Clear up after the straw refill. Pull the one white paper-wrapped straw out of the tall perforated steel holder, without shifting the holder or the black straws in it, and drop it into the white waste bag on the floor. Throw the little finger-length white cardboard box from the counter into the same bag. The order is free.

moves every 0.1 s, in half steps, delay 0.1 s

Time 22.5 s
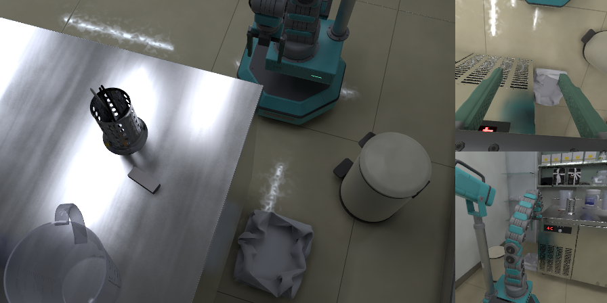C566 R525787455500600500596500472080e542718512

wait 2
R498496500
R500484500e500484500
R500468500e500466500
R498456502e500456500
R498448502e500456500
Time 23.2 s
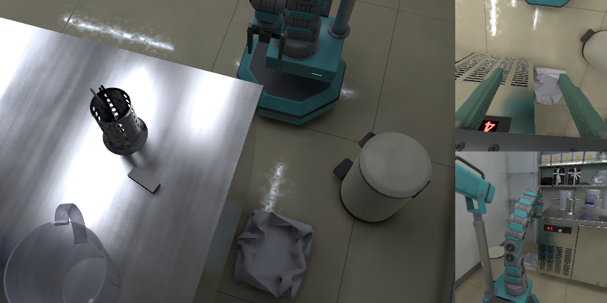C566 R525782454500600500596500472080e542715512

R500450500e502458500
R500458500e500460500
R500460502e500460500
R500460502e500460500
R498460500e500460500
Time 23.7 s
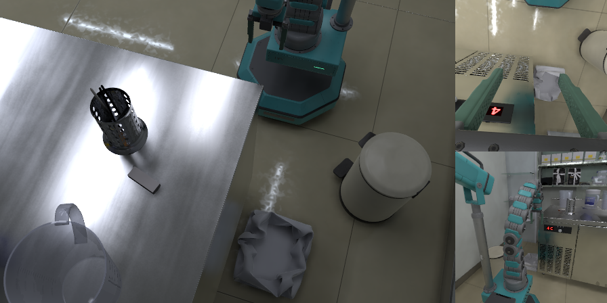C566 R525770455500600500596500472080e542703512

R498460500e500460500
R500466502e500462502
R500480502e498470502
hold
hold
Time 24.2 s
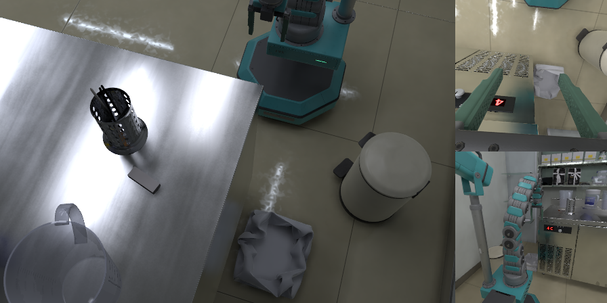C566 R525762455500600500596500472080e542692512

hold
hold
hold
R491492486492502502500
R481486471484506505500
R472482455478508507500
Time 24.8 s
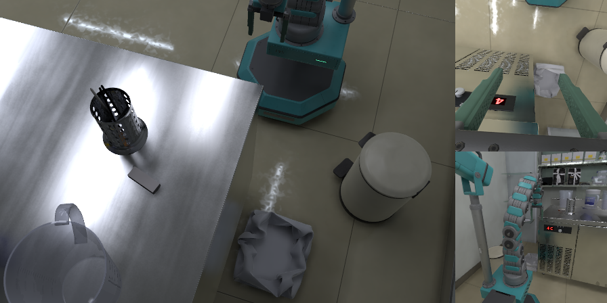C566 R524761453499600498596500472080e542692512

R468478445472510511500
R463474437469512513500
R459472434467512513500
R455472428467514515500
R453472426467514515500
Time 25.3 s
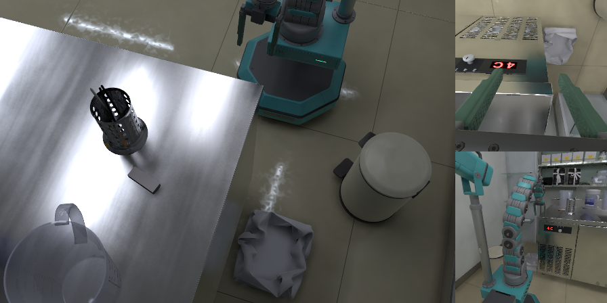C566 R515755438489596474593501462080e542692513

R451474422467514517500
R447474418469516517500
R442474410469516517500
R438478406471518517500
R438480406473518517500
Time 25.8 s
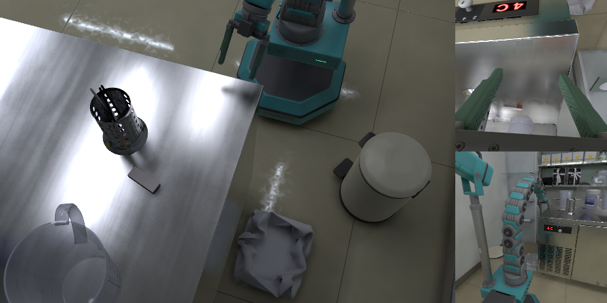C566 R501748415470582451586501449080e545694506

R436482405477518517500
R436490405481518515500
R438496406484518511500
R438502408488518508500
R438502408490518506500
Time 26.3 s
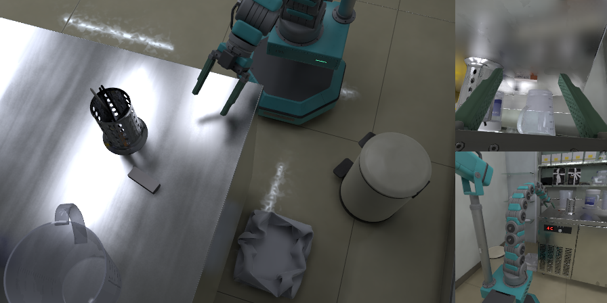C566 R483745386450567446574501433080e543701476

R440506410492516506500
R442508414494516504500
R449508424494514504500
R455506434494512504500
R464502447496512502500
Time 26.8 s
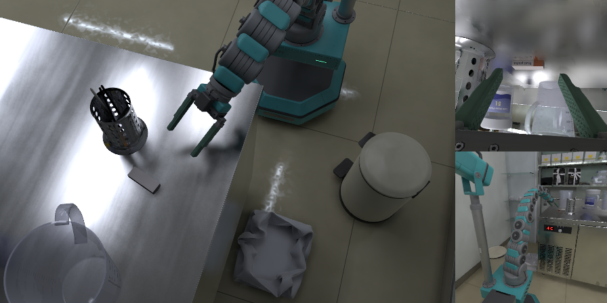C566 R467748362440563451563501423080e534716449

R472502459496508502500
R483502477498504502500
R492496492498502502500
R498500500
hold
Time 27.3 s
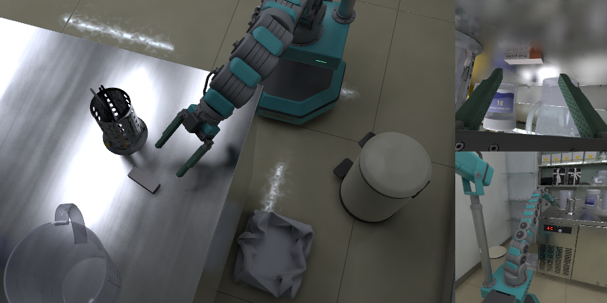C566 R462749354437562454559500419080e529724441

hold
hold
R490514496498498502500
R478530491496498504500
R471542487496498506500
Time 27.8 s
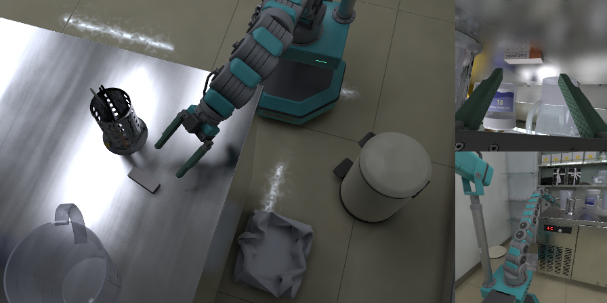C566 R462750354436561453559500419080e530724441

R469542485496496506500
R465538483496496504500
R465528483496498504500
R469516481
R473504483
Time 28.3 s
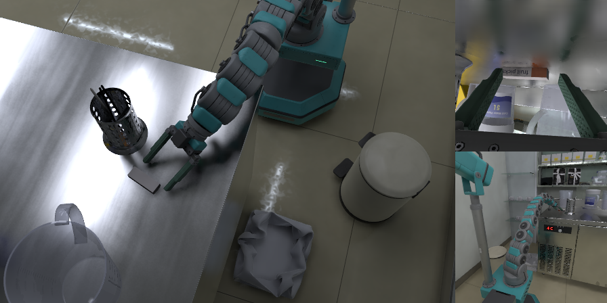C566 R453761349434557450561500421080e525729439

R473498483
R475498483498498500497
R477498483
R481500487
hold
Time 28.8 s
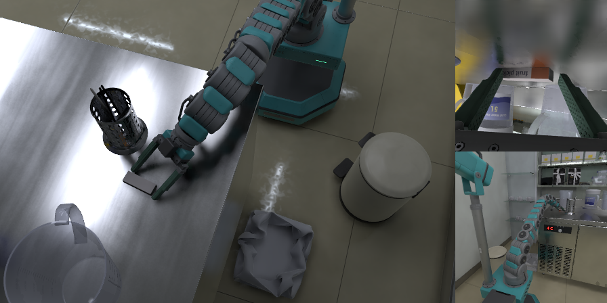C566 R446762344435556449562500421080e518738433

R496502498500500500497
R498502498500500500497
R500502498498500498497
R502500502498500498497
R502502502500498498497
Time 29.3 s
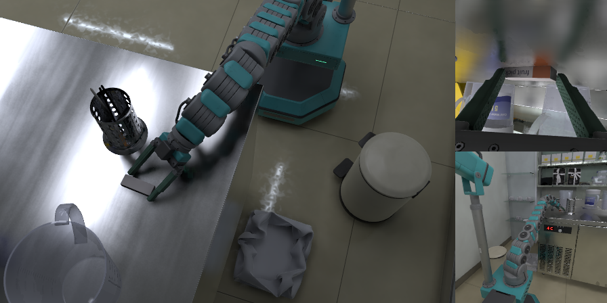C566 R444762343434555450561501421073e516741431

hold
R502502500500500498497
hold
R502502500500498500497
hold
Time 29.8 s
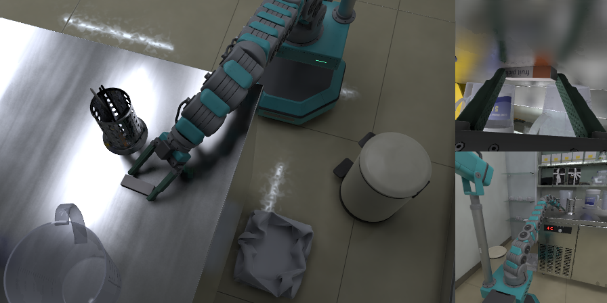C566 R444762343434555449561500421072e516741431

R502502502500500498497
R502500502500500498497
R502500502500500498497
R500500502500500498497
R500500502500498498497
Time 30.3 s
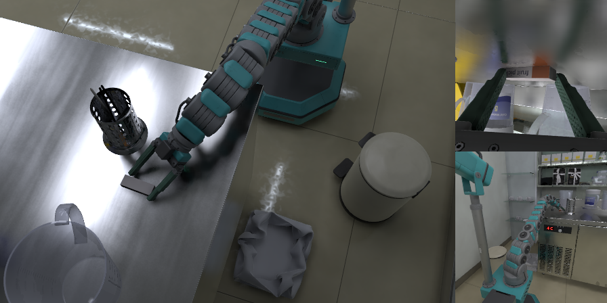C566 R444762343434555449561500421070e516740431

hold
R500500502500500500497
hold
R500500502500500498497
R500500502500500498497
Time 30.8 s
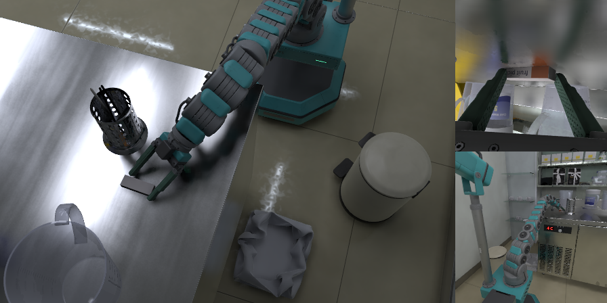C566 R444762343434555449561500421069e516740432

hold
R500500502500500500497
hold
R500500502500500498497
R498500502500500498497
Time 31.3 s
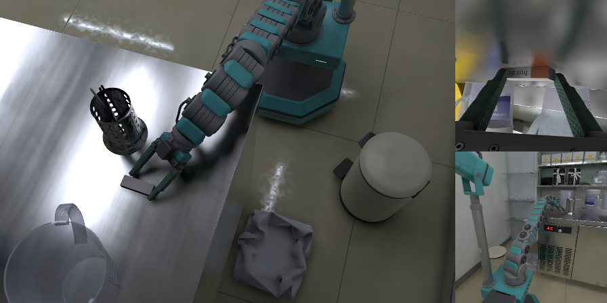C566 R445762343434555449561500421068e517740432

hold
R498500502500500500497
hold
R498500502500500498497
R498500502500500498497
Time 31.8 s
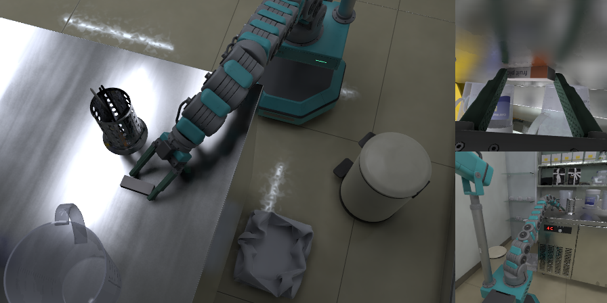C566 R445762343434555449562500421067e516740432

R498500502500500500497
R498500502500500500497
hold
R498500502500500500497
hold
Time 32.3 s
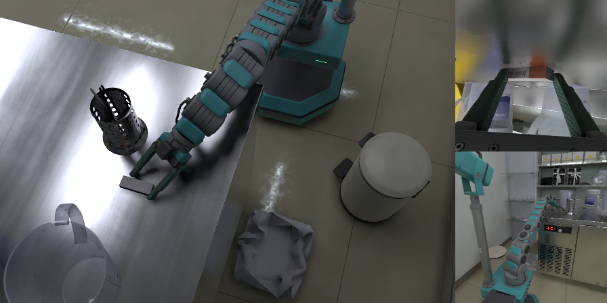C566 R445762343434556449562500421064e516740432

R498500502500500498497
hold
R498500502500500500497
R498500502500500500497
hold
